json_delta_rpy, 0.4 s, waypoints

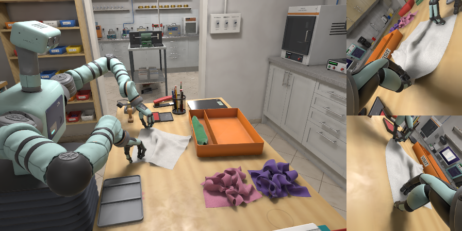R 409 -99 923, 1 1 -100, 82 58 1, 28, tips 12 19 105, 18 59 106, 3 59 105. L 464 130 943, 1 -1 -100, -84 54 -1, 0, tips 13 -33 103, 17 -45 104, 3 -46 104. Base. Camera 476 -868 1448, 11 90 -41, 99 -13 -3

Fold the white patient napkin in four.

{"right": {"position": {"x": 0.5, "y": -0.7, "z": -1.5}, "rotation": {"roll": 0.1, "pitch": -0.1, "yaw": -0.1}, "grip": 0.20, "thumb": {"thumb_x": 1.1, "thumb_y": 7.9, "thumb_z": -1.0}, "index": {"index_x": 0.0, "index_y": -6.9, "index_z": -1.0}, "middle": {"middle_x": 0.0, "middle_y": -4.9, "middle_z": 0.0}}, "left": {"position": {"x": 0.3, "y": -0.1, "z": 0.0}, "rotation": {"roll": 0.1, "pitch": 0.0, "yaw": 0.0}, "thumb": {"thumb_x": 1.1, "thumb_y": -6.5, "thumb_z": -2.1}, "index": {"index_x": -0.3, "index_y": 5.3, "index_z": -2.1}, "middle": {"middle_x": 0.1, "middle_y": 1.7, "middle_z": -0.8}}, "base": {"forward": 0.1, "left": 0.0, "turn_left": 0.0}}
